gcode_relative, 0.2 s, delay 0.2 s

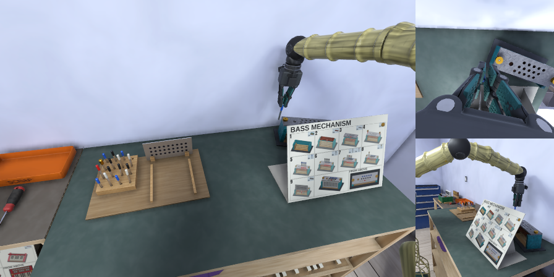R 900 -426 226, -3 1 -100, -17 -99 -1, 9. Base. Head -5 41. Camera 134 -9 693, 75 -7 -65, -9 -100 0

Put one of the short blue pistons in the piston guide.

G91 G1 X6.7 Y-43.5 Z0.3 A0.2 B0.1 C-0.8 S8.1
